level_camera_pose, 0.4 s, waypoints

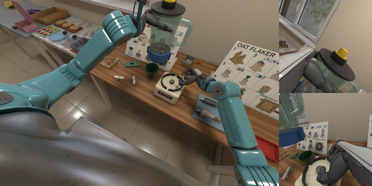R 218 432 387, -69 63 34, 44 0 90, 21, tips 16 22 106, 17 72 108, 6 44 74. L 97 192 473, 93 28 24, 25 0 -97, 96, tips 13 13 122, 20 -111 121, 2 -110 124. Base. Camera 593, 0 83 56, 100 0 0
R554608347431563534544500590021t500500500i500500500m500500500 L524548368593528524525500403096t500500500i500500500m500500500 B500500500

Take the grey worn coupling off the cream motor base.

R551613349431564534545500589021i499500499 L524548368593527524525500403093t504472503i500531506m502526502
